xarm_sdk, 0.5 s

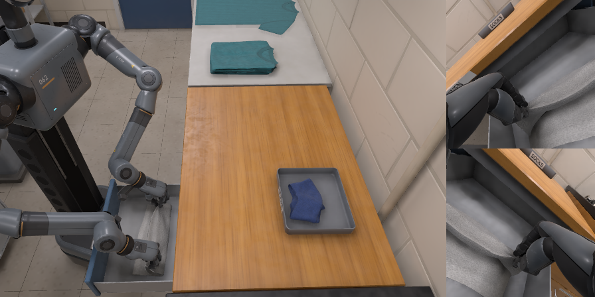R 523 -307 742, -1 -1 -100, 95 32 -1, 2, tips 16 32 124, 24 50 125, 6 50 125, -13 47 121. L 454 -91 743, 0 0 -100, -94 -33 0, 1, tips 17 -34 124, 24 -51 125, 6 -53 126, -13 -48 121. Base. Camera 912 -706 1855, -20 65 -74, 95 30 0
right.set_servo_cartesian([523.0, -307.3, 742.0, -179.6, 0.2, 108.8])
right.set_gripper_position(15)
right.move_thumb(16.1, 31.7, 124.0)
right.move_index(23.7, 49.7, 124.7)
right.move_middle(5.6, 50.2, 125.4)
right.move_ring(-12.6, 47.4, 120.9)
left.set_servo_cartesian([454.4, -91.0, 743.2, -179.8, -0.1, -70.7])
left.set_gripper_position(12)
left.move_thumb(16.5, -34.0, 124.0)
left.move_index(23.8, -50.8, 125.0)
left.move_middle(5.6, -53.0, 125.7)
left.move_ring(-12.6, -47.9, 121.4)
base.move(0.0, 0.0, 0.0)

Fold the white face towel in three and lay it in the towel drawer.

right.set_servo_cartesian([470.3, -325.3, 696.1, -179.6, 0.2, 109.3])
right.set_gripper_position(0)
right.move_thumb(22.2, 73.7, 103.1)
right.move_index(21.7, 26.2, 112.5)
right.move_middle(5.6, 36.8, 118.0)
right.move_ring(-13.0, 47.3, 120.9)
left.set_servo_cartesian([401.9, -108.6, 696.3, -179.6, -0.2, -70.7])
left.set_gripper_position(0)
left.move_thumb(22.5, -74.9, 103.0)
left.move_index(21.7, -25.2, 111.8)
left.move_middle(5.6, -39.6, 118.2)
left.move_ring(-12.2, -47.9, 121.4)
base.move(-0.1, 0.0, 0.0)
